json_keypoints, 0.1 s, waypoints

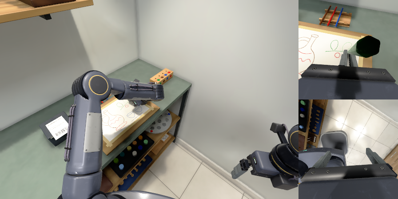R 241 -271 165, 0 0 -100, 0 -100 0, 110. L 603 242 40, 29 72 -63, 93 -38 -1, 6. Base. Camera 51 16 628, 69 14 -71, 20 -98 0
{"right": {"points": [241.1, -270.9, 285.0, 240.8, -205.9, 165.0, 240.8, -335.9, 165.0]}, "left": {"points": [568.4, 155.5, 116.3, 615.1, 236.7, 40.1, 591.1, 246.5, 40.3]}, "base": [0.0, 0.0, 0.000]}

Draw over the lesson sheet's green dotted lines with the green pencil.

{"left": {"points": [576.2, 149.7, 115.6, 620.7, 230.6, 38.2, 602.3, 238.3, 38.3]}, "base": [0.1, 0.2, 0.000]}
